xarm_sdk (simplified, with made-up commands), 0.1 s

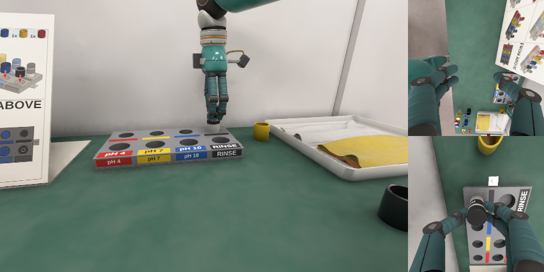R 648 -139 891, 0 -1 -100, -100 0 0, 23, tips 0 -21 145, 12 20 146, -12 19 146. L 369 249 1152, 0 1 -100, 100 -1 0, 64, tips 0 41 145, 12 -40 147, -12 -40 147. Base. Head -12 20. Camera 193 -19 999, 92 -20 -34, -21 -98 0
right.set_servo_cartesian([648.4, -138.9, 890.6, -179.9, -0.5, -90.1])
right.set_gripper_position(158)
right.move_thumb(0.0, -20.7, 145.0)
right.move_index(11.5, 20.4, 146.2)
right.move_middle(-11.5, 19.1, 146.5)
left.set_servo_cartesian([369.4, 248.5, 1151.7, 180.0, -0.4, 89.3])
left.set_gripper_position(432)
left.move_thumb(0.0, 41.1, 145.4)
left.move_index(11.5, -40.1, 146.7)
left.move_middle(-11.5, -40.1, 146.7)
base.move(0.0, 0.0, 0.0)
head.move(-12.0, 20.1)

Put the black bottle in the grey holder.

right.set_servo_cartesian([648.4, -138.9, 892.6, -179.9, -0.5, -90.1])
right.set_gripper_position(58)
right.move_thumb(0.0, -10.3, 142.1)
right.move_index(11.5, 11.9, 144.0)
right.move_middle(-11.5, 10.8, 144.0)
left.set_servo_cartesian([369.4, 248.6, 1151.9, 180.0, -0.4, 89.3])
left.set_gripper_position(437)
left.move_thumb(0.0, 41.3, 145.4)
left.move_index(11.5, -40.5, 146.9)
left.move_middle(-11.5, -40.6, 147.0)
base.move(0.0, -0.1, 0.0)
